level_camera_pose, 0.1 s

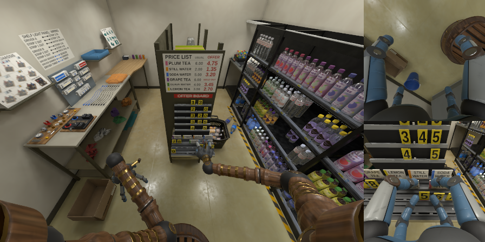R 174 864 628, 0 37 93, 71 65 -26, 52, tips 0 -36 179, 36 0 179, 0 36 179, -36 0 179. L -356 874 325, 0 100 0, 100 0 0, 195, tips 0 110 179, 110 0 179, 0 -110 179, -110 0 179. Base. Head 0 43. Camera 973, 0 68 73, 100 0 0
R543716407500537593571565474052t500500500i500500500m500500500r500500500 L411719331500600500600500500195t500500500i500500500m500500500r500500500 B500500500 E500500

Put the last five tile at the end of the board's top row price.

R543717409500537593571565474053m500501500r499500500
